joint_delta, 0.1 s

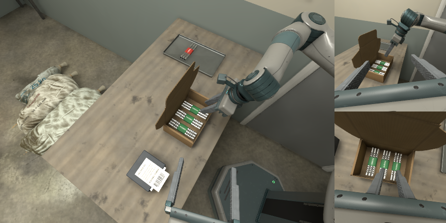R joints 95 26 -87 111 -107 90 82, 632 -56 1009, 40 1 -92, 6 -100 1, 36. L joints 39 51 -9 121 -70 68 -10, 540 194 1147, 27 -92 -30, -91 -34 22, 128. Torso joints 672. Base. Camera 609 296 1607, 22 -37 -90, -84 -55 2

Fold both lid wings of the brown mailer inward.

R505558516488539455306500 L641458380401464616454464 B500500500
